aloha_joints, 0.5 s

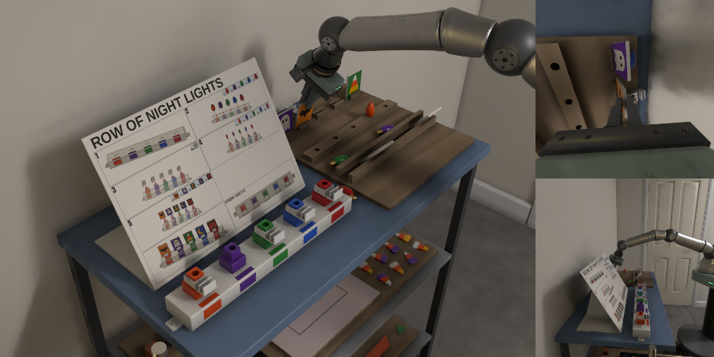R joints 13 64 -7 43 -4 51 -77, 799 -247 950, 32 -25 -91, 83 -38 40, 8. Torso joints 537. Base. Camera 493 1015 1703, 24 -76 -61, -95 -30 0
[0.230, 1.116, -0.116, 0.748, -0.072, 0.892, -1.347, 0.07, 0.537, 0.000, 0.000, 0.000]

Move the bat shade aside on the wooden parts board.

[0.227, 1.064, -0.116, 0.817, -0.076, 0.870, -1.353, 0.03, 0.537, 0.000, 0.000, 0.000]
